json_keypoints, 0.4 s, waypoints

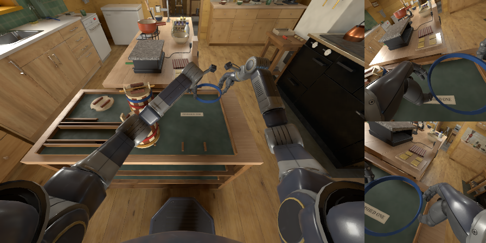R 706 -233 169, -2 25 -97, 100 4 -1, 42, tips 14 19 124, 24 75 125, 7 76 125, -10 40 66, -22 39 59. L 669 -63 166, 8 -24 -97, -93 -37 1, 42, tips 14 -18 124, 24 -75 126, 6 -75 126, -10 -41 66, -21 -39 59. Base. Head 0 52. Camera 111 -2 617, 62 0 -79, 0 -100 0
{"right": {"points": [708.1, -263.6, 285.5, 674.7, -234.6, 169.8, 736.4, -232.0, 169.1], "thumb": [13.8, 18.6, 124.3], "index": [23.8, 75.2, 125.5], "middle": [6.6, 75.5, 125.1], "ring": [-9.8, 40.2, 65.7], "little": [-21.7, 38.8, 59.3]}, "left": {"points": [659.3, -33.6, 282.0, 640.2, -73.9, 166.4, 697.8, -51.3, 165.6], "thumb": [13.9, -18.1, 124.3], "index": [23.5, -75.2, 125.8], "middle": [6.1, -74.9, 125.5], "ring": [-9.7, -40.5, 65.6], "little": [-21.4, -38.8, 59.5]}, "base": [0.0, 0.0, 0.000], "head": [0.002, 0.900]}

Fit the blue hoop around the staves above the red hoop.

{"right": {"points": [670.0, -203.4, 338.1, 637.8, -172.1, 222.5, 699.8, -172.5, 221.8], "thumb": [17.5, 18.6, 125.0], "index": [23.9, 74.6, 125.4], "middle": [6.6, 75.6, 125.2], "ring": [-9.8, 40.9, 65.2], "little": [-21.5, 38.8, 59.3]}, "left": {"points": [633.3, 24.4, 335.5, 611.8, -14.9, 220.0, 670.6, 4.1, 219.1], "thumb": [18.0, -18.2, 124.3], "index": [24.4, -74.4, 125.3], "middle": [6.4, -75.1, 125.3], "ring": [-9.7, -40.5, 65.7], "little": [-21.3, -38.9, 58.8]}}
